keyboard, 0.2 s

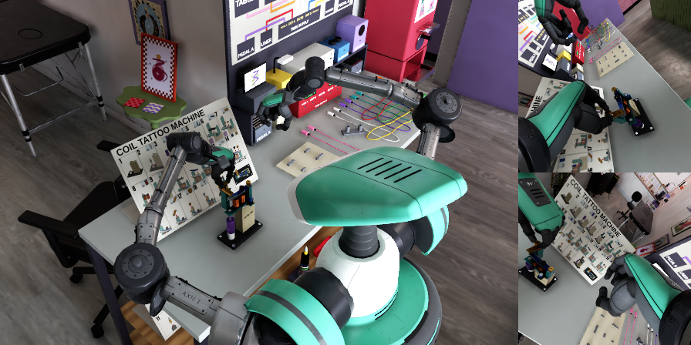R 40 752 1079, 1 100 0, -85 1 52, 7, tips 17 31 106, 18 63 108, 7 44 74, -10 40 66, -22 39 60. L -95 839 951, 4 100 1, -59 3 -81, 3, tips 15 -34 124, 16 -58 125, 7 -45 62, -10 -43 56, -22 -42 51. Base. Camera 1950, 0 65 76, 100 0 0

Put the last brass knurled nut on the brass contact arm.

L> l1 x2
